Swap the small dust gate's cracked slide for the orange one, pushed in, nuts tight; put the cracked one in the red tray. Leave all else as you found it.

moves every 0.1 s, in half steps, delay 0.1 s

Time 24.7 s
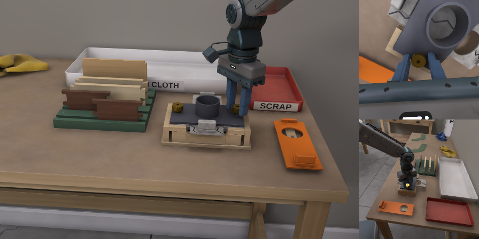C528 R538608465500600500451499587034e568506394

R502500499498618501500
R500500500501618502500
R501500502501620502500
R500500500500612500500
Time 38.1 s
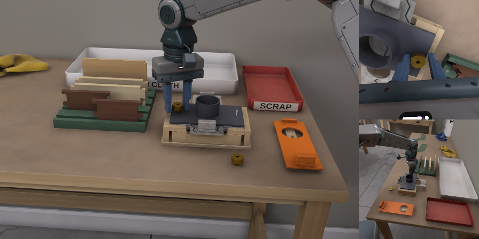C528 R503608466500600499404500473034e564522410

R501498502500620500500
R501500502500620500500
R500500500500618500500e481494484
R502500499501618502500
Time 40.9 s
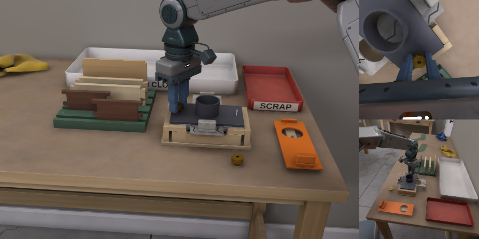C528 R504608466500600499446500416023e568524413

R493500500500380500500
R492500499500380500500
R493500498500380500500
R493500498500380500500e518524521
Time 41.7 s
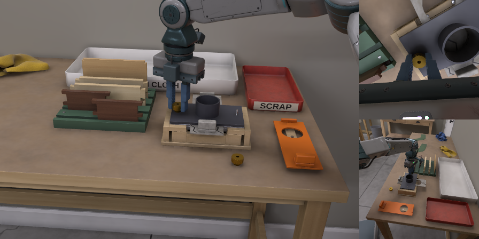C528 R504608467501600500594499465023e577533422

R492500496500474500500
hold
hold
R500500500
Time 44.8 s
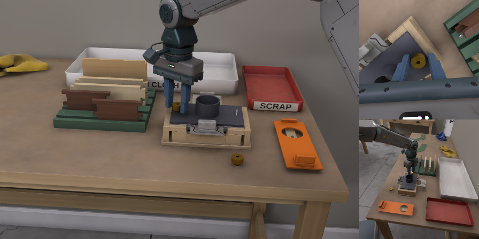C528 R502608466499600500426499567034e557519405

R503500500500618500500
R500498500501620502500
R500500500501620502500
R501500502500620500500
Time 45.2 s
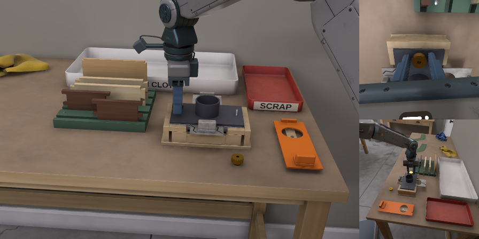C528 R503608467500600501506499600034e552518401

R500500500500610500500e480500487
R500500500501570502500
R503500500501518502480
R500500500500454500500
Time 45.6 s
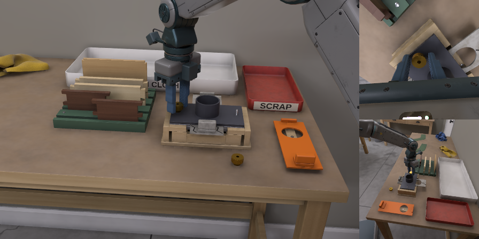C528 R503608467500600501565500576031e548517398

R500500500499404498500
R500500500499384498500
R500500500499380498500
R500500500500380500500
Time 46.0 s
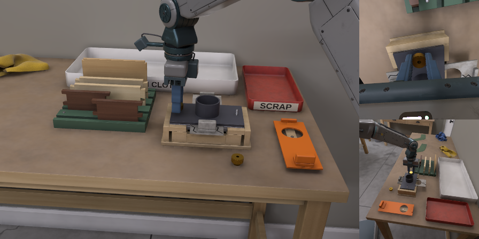C528 R503608466500600500490500599023e553518401

R500500500500380500500
R500500500502380499500e528508521
R498500501502380499500
R498500501500380500500
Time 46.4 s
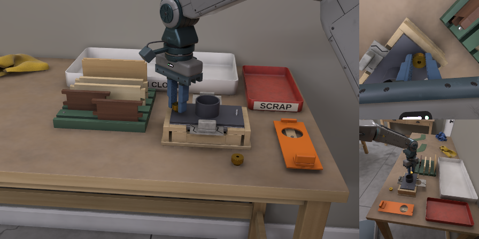C528 R503608466499600500422500563023e557518404

R498500501499380498500
R498500501500380497500
R496500501502380499500
R496500501500382500500e525514524
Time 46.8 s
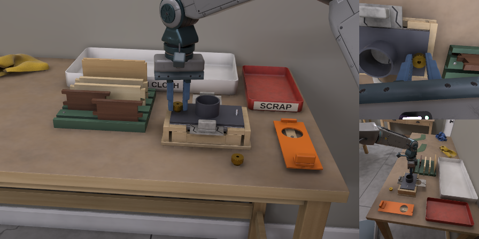C528 R503608466500600499402500478023e562521408

R496500501500382500500
R496500501500380500500
R494500499502380499500
R493500500502380499500e521520522
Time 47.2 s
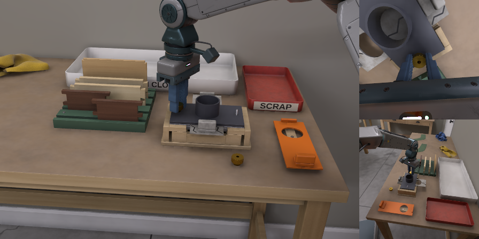C528 R504608466500600499455499411023e568523413

R492500499500380500500
R492500499500380500500
R492500499500380500500
R492500496500380500500
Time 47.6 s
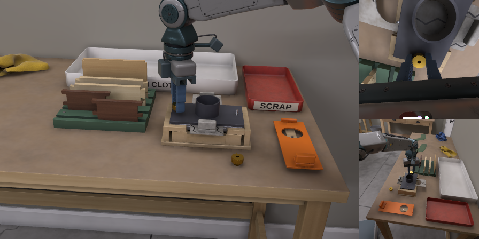C528 R504608467501600500542499409023e572527417

R492500496500380500500e520526520
R492500496500380500500e518530521
R492500496500388500500e516526518
R492500496500428500500
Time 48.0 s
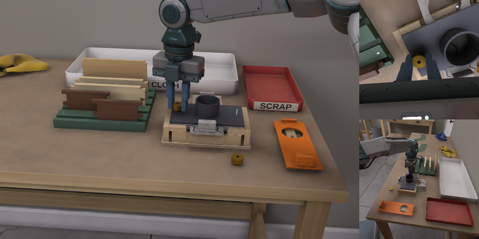C528 R504608467501600501597499475023e576533421

R492500496498482501511
R494500495498546501500
R495500496500594500500
R502500499500616500500
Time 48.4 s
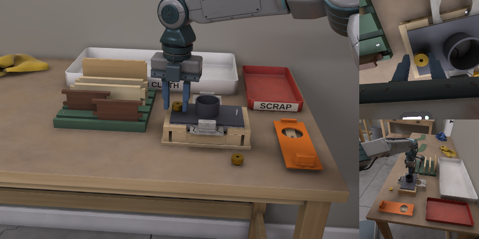C528 R502608466500600500596500472034e577534422

R504500502498620501500
R504500502498620501500e485482483
R501500502500620500500
R500500500500620500500
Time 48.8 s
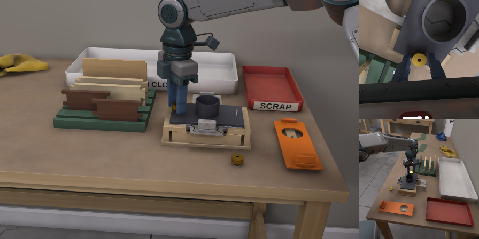C528 R503608466500600500538499407034e573528418

R500498500500620500500
R502500499500620500500e483484483
R500500500501618502500
R500500500500618503500
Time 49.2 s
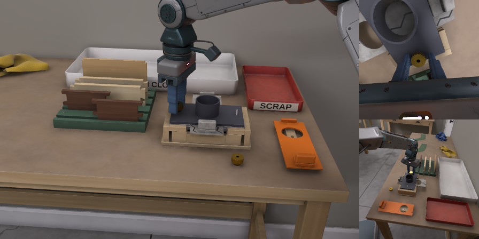C528 R503608466500600500451500413034e568524414

R500498500498620501500
R500500500500620500500
R500500500500618500500
R499500498501618502500e481490484
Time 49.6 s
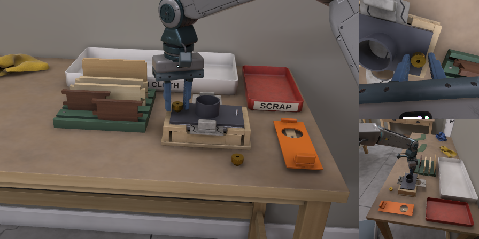C528 R503608467500600500401500484034e563521409

R500500500501620502500
R502500499498620501500
R500500500498618501500
R501500502500618500500
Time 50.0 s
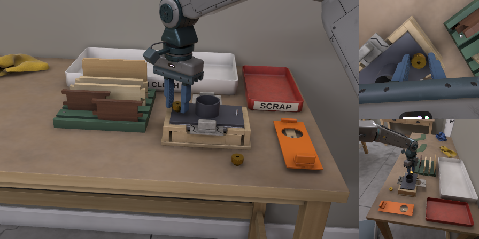C528 R503608466500600499426500567034e558519405

R501498502501620502500
R502498499501620502500
R502500499500620500500e479498485
R500500500500618500500
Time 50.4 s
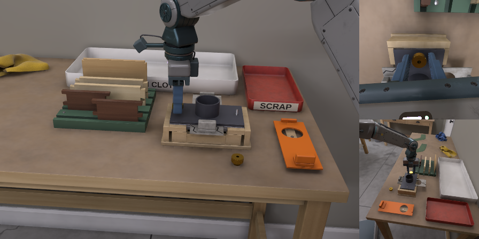C528 R503608466500600500506500600034e552518401

R501500502501610502500
R500500500501570502500
R500500500500526500500
hold
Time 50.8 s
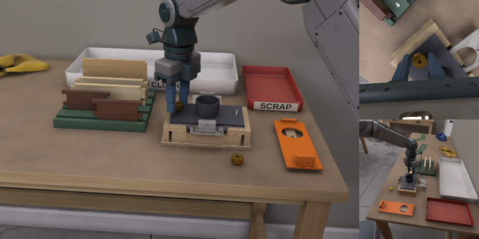C528 R503608466500600500565500576034e548517398

hold
R500500500500448500480
R500500500500400500500
R500500500499382498500
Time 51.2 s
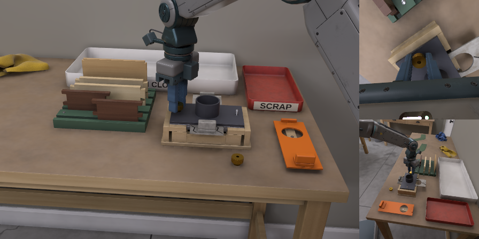C528 R503608466499600500534500594024e550517399

R500500500500380497500
R500500500500380500500e531504522
R500500500500380500500
R500500500500380500500
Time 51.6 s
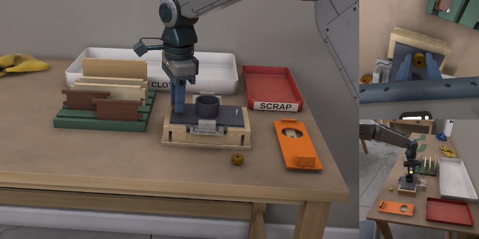C528 R503608466500600500457500590024e554518402

R498500501500380500500
R498500501500382500500
R498500501500382500500e527512523
R497500502502380499500
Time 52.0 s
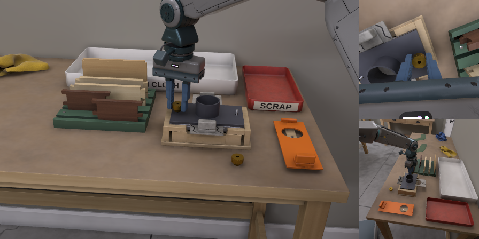C528 R503608466500600500403500524024e560519406

R497500502502380499500
R496500501500380500500
R496500501500380500500
R496500498500380500500e525518524
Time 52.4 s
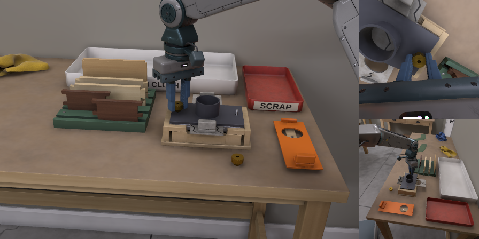C528 R503608467500600500421500439023e565522410

R496500498500380500500
R496500498500380500500
R494500499502380499500
R494500499502380499500
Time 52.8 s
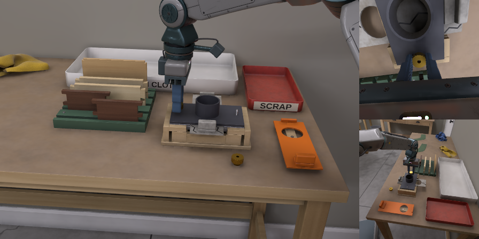C528 R503608467500600499499499400023e570525415

R494500499500380500500e519524523
R493500498500380500500
R493500498500380500500
R493500498500380500500e517526520
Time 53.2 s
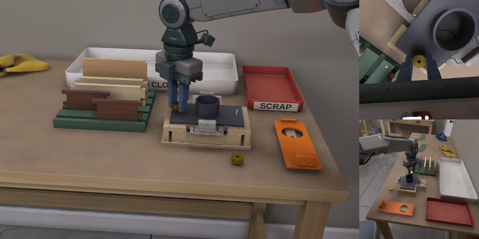C528 R503608467501600500577499437023e574530419

R493500498500388500500
R493500498500430500500
R493500498500484500511
R493500498500546500500
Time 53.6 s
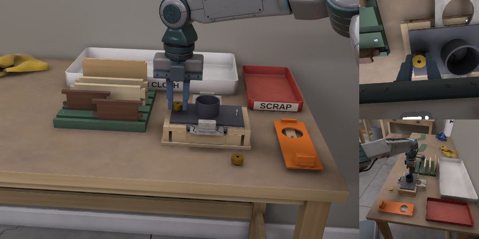C528 R504608467500600500600500495023e578534423

R496500498500594500500
R502500499500616500500e485480483
R504500502500620500500
R504500502498620501500
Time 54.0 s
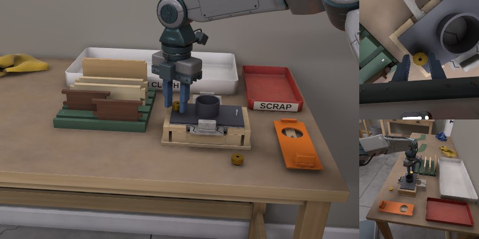C528 R503608466501600500574499433034e575531420

R500498500500620503500
R500500500500620500500e481480481
R500500500500620500500
R501500502500620500500
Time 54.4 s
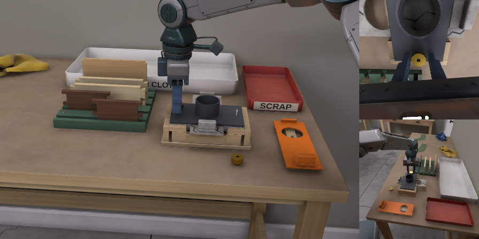C528 R503608467500600500494500400034e571526416

R502498499500618500500
R500500500498618501500e483488483
R500500500500620503500
R500500500500620500500
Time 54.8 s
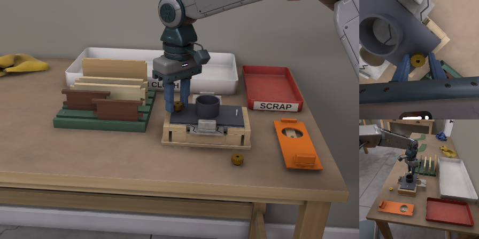C528 R503608467500600499418499443034e566523412

R499498498500618500500
R500500500500618500500
R503500500501620502500e480490483
R500500500501620502500
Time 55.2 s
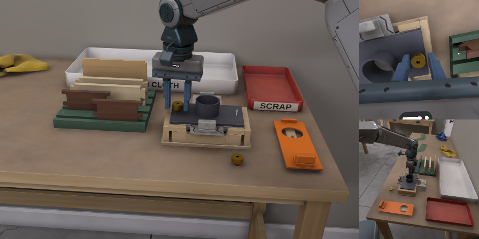C528 R503608466500600500408500539034e559519406

R501500502500620500500
R500500500500618500500
R500500500501618502500
R503498500501620502500e481494484
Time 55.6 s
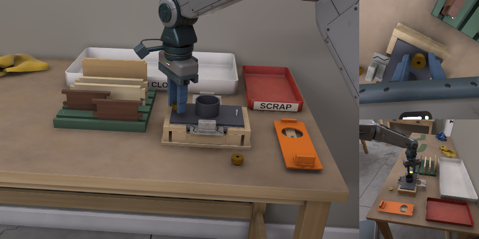C528 R502608466500600500462500592034e555518403

R503500500501620502500
R503500500501620502500
R499500498500610503500
R500500500500568500500
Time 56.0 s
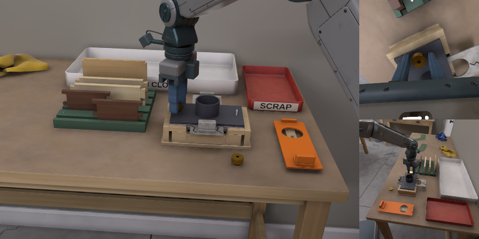C528 R503608466500600501548499588034e550517399

R501500502500516500480
R500500500500454500500
R500500500499406498500
R500500500499384498500
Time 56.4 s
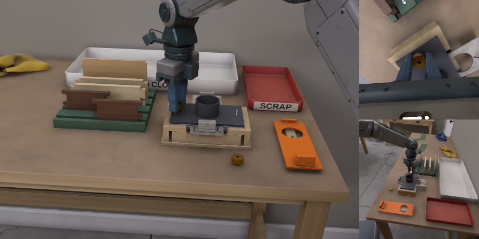C528 R503608467500600500544500590024e549517398

R500500500500380500500e531502522
R500500500500380500500
R500500500500380500500
R500500500500380500500
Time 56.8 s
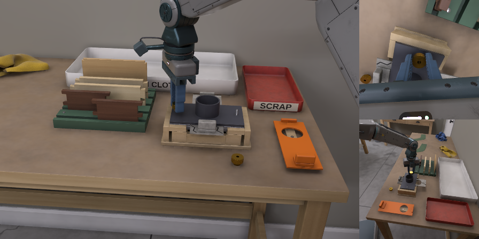C528 R503608466500600500457500590024e555518402

R498500501500382500500
R498500501502382499500e527512523
R498500501502380499500
R497500500500380500500
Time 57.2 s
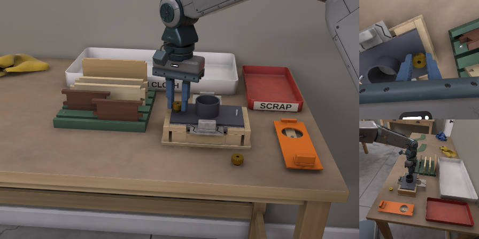C528 R503607466500600500403500524023e560519406

R497500500500380500500
R496500498499380498500
R494500499499380498500
R494500499500380500500e522518523
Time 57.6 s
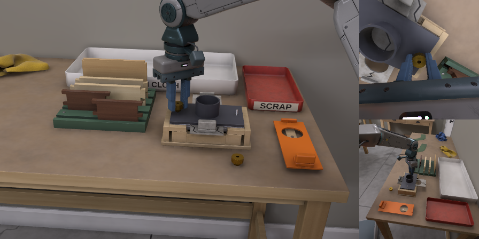C528 R503607467500600499421500439023e565522411

R494500499500380500500
R494500499500380500500
R496500498502380499500
R494500499500380500500e523522521
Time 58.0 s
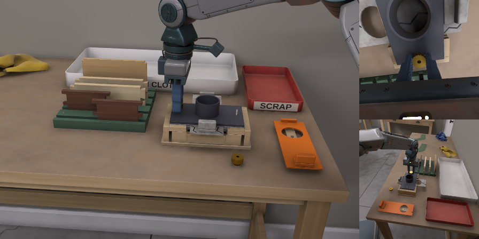C528 R503607467501600499499499400023e570525415

R493500498500380500500
R493500498500382500500
R493500498500382500500
R493500498498380501500e520526520
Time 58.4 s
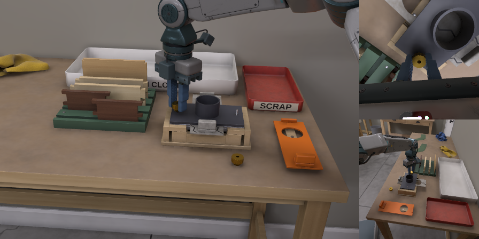C528 R503607467502600500577499436023e574530419

R493498498498380501500
R493496498498380501500
R493494498501388502500e516524515
R493494498501430502500
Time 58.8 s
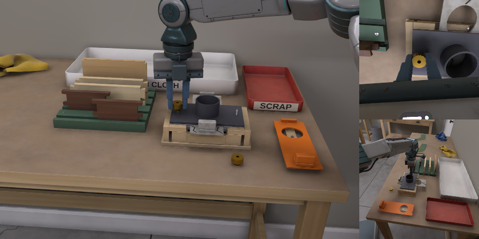C528 R503607467501600500598499520023e577535423

R493496498500474503500
hold
hold
R495502496
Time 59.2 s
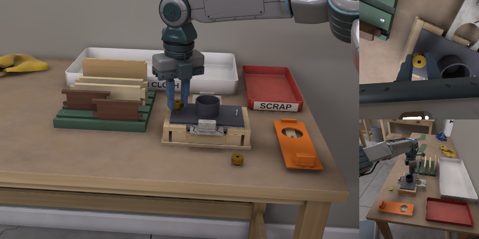C528 R503607467501600500591499541023e579537424

R495506496
hold
R495504496500510500511
R493502498498552501500
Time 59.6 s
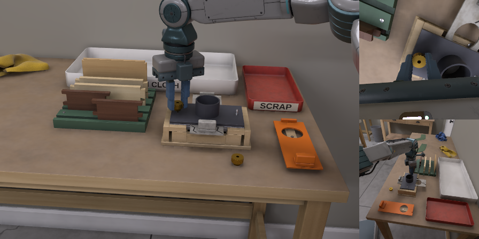C528 R504607467501600501592499540023e579537424

R495502496498596501500
R501500502498616501500e488478487
R503500500500618503500
R503500500501620502500
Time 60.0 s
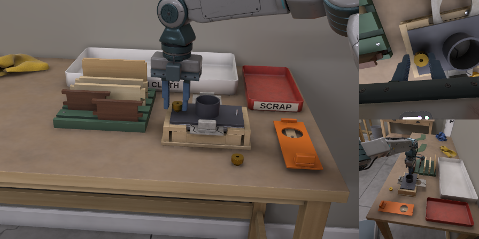C528 R503607467500600500596500472034e576534422

R502500499500620500500
R500500500498620501500e481482484
R501500502498620501500
R500500500500618500500
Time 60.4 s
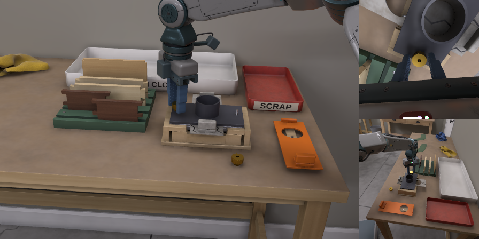C528 R503608467500600500538500407034e573528418

R500498500500618500500e481482481
R500500500498620501500
R500500500498620501500
R499498498500620500500
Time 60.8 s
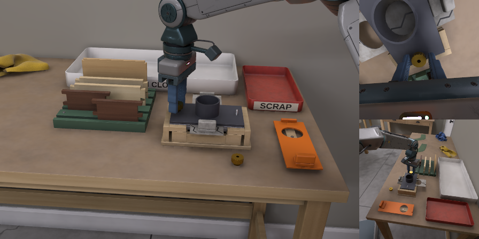C528 R503608467500600499451499413034e569524414

R500498500500618500500
R503500500500618500500e481488481
R500500500501620502500
R500500500501620502500
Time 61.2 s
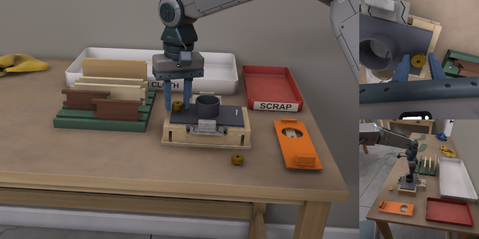C528 R503607467500600500401500484034e563521409

R500498500500618500500
R500500500498618501500
R501500502501612502500e482494486
R503500500501570502500
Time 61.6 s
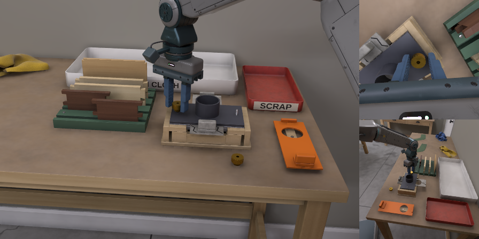C528 R503608466500600500425500566034e558519405

R502500499500516500480
R500500500499454498500
R500500500499406498500
R498500501500384500500
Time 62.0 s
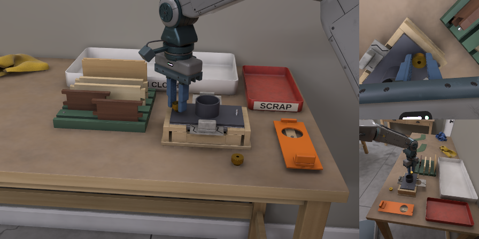C528 R503607466500600500423500563025e557519405

R498500501500380500500
R498500501500378500500
R497500500500378500500e528514524
R496500501500380500500
